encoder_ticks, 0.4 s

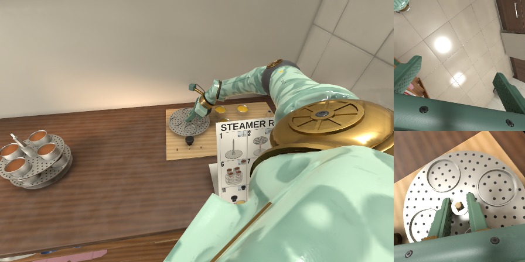R joints 62 68 -96 55 -40 38 -87, 500 -556 42, 55 26 -79, 42 -91 0, 23. L joints 135 24 -127 114 158 -113 108, 350 208 328, -19 48 -86, 4 88 48, 110. Torso joints 421. Base. Head -53 46. Camera 88 -65 609, 42 -56 -72, -80 -60 0
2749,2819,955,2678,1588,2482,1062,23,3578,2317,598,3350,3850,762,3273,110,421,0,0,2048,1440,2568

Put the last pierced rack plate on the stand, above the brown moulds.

2800,2855,932,2733,1536,2482,1121,0,3579,2318,598,3351,3849,762,3274,110,421,0,0,2048,1440,2568
